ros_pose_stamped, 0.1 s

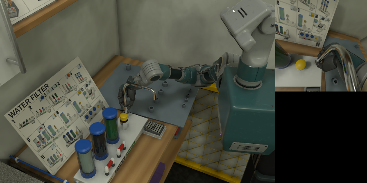R 463 -223 96, 9 28 -95, 81 -58 -10, 15, tips 16 30 124, 24 61 125, 6 60 125, -10 43 56, -22 42 51. Base. Camera 277 712 962, 11 -76 -64, -99 -13 -2
pose: {position: {x: 0.4634, y: -0.2226, z: 0.0962}, orientation: {x: -0.883, y: -0.445, z: -0.106, w: 0.108}}
gripper: {position: 0.0150}
thumb: {thumb_x: 0.0155, thumb_y: 0.0304, thumb_z: 0.1242}
index: {index_x: 0.0237, index_y: 0.0607, index_z: 0.1253}
middle: {middle_x: 0.0057, middle_y: 0.0600, middle_z: 0.1247}
ring: {ring_x: -0.0097, ring_y: 0.0434, ring_z: 0.0555}
little: {little_x: -0.0218, little_y: 0.0416, little_z: 0.0506}
base: {forward: 0.0000, left: 0.0000, turn_left: 0.000}

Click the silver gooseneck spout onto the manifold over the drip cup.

pose: {position: {x: 0.4631, y: -0.2218, z: 0.0896}, orientation: {x: -0.883, y: -0.445, z: -0.106, w: 0.108}}
gripper: {position: 0.0002}
thumb: {thumb_x: 0.0172, thumb_y: 0.0409, thumb_z: 0.1208}
index: {index_x: 0.0226, index_y: 0.0543, index_z: 0.1234}
middle: {middle_x: 0.0056, middle_y: 0.0560, middle_z: 0.1229}
ring: {ring_x: -0.0100, ring_y: 0.0429, ring_z: 0.0556}
little: {little_x: -0.0213, little_y: 0.0414, little_z: 0.0509}
